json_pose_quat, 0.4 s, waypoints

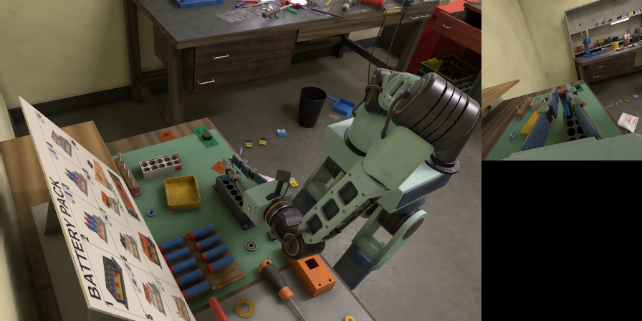R 376 -120 133, 0 -100 -9, -100 0 -1, 17. Base. Camera 790 469 795, -44 -60 -67, -85 51 11
{"arm": {"position": [0.376, -0.120, 0.133], "rotation": [0.477, 0.519, -0.524, 0.478], "gripper": 0.017}, "base": [0.000, 0.000, 0.000]}

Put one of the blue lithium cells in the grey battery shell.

{"arm": {"position": [0.379, -0.124, 0.123], "rotation": [0.477, 0.520, -0.522, 0.480], "gripper": 0.009}}
